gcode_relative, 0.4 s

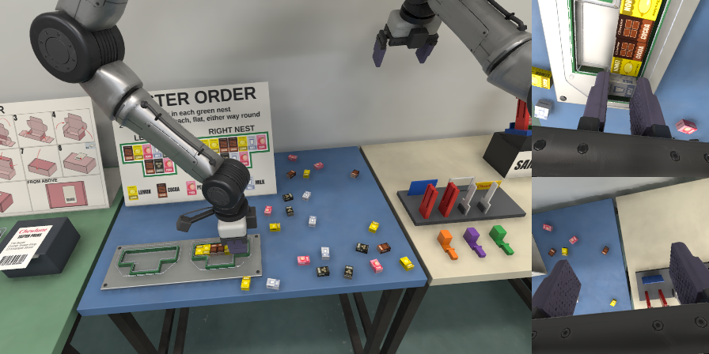R 269 -135 324, 37 0 -93, 0 -100 0, 94. L -12 278 36, 0 0 -100, 100 0 0, 25. Base. Camera -456 207 576, 78 0 -63, -6 -100 -6

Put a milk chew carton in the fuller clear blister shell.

T2 G91 G1 X-0.4 Y1.7 Z-1.5 A0.0 B0.0 C0.0 S39.7
